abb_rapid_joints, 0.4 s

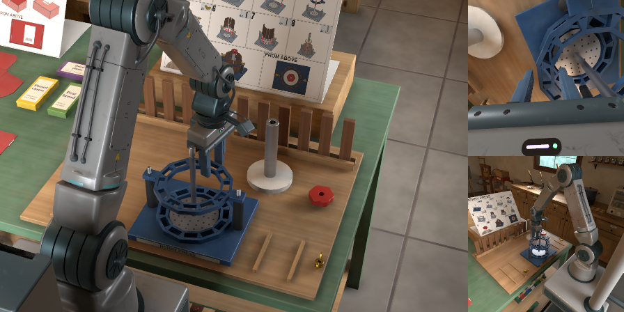R joints 3 26 -5 120 4 35 -86, 486 -52 130, 0 0 -100, -97 26 0, 39. Torso joints 545. Base. Camera -614 -482 1186, 71 25 -66, 33 -94 1
MoveAbsJ [2.8,26.0,-5.1,119.5,4.2,34.7,-86.0], vmax, fine, tool0;
g_MoveTo 38.9;
Set_torso [545.0];
Set_base [0.0,0.0,0.0];

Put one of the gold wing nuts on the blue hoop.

MoveAbsJ [2.1,24.7,-6.6,118.5,4.8,37.1,-85.7], vmax, fine, tool0;
Set_base [-0.1,0.0,0.0];
